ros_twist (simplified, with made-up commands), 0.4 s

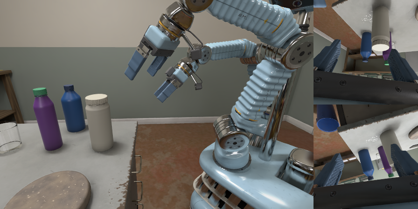R 264 411 139, 28 65 -71, -85 51 14, 94. L 185 541 252, 56 25 -79, -36 93 4, 94. Camera -192 785 312, 74 -58 -34, -62 -79 0

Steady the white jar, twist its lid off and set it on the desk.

right_twist: {linear: {x: -0.030, y: 0.200, z: -0.070}, angular: {x: 0.28, y: -0.36, z: 0.51}}
right_gripper: {position: 0.094}
left_twist: {linear: {x: -0.056, y: 0.086, z: -0.007}, angular: {x: 0.08, y: -0.35, z: 0.19}}
left_gripper: {position: 0.094}
